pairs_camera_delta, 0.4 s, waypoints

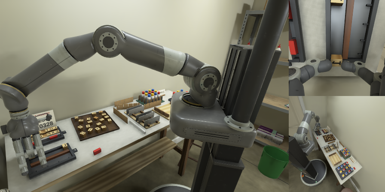R -483 241 674, -3 94 35, 64 29 -71, 18, tips 0 -22 158, 30 116 165, 0 19 160, -30 114 166. Base. Camera 571, 6 -92 -39

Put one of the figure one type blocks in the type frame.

position x=+0 y=+19 z=+9 rotation rx=-3.6 ry=-1.8 rz=+3.6 grip=-2 thumb thumb_x=+0 thumb_y=+1 thumb_z=+0 index index_x=+0 index_y=+4 index_z=-4 middle middle_x=+0 middle_y=-1 middle_z=+0 ring ring_x=+0 ring_y=+5 ring_z=-5 | base forward=+0 left=+0 turn_left=+0.0
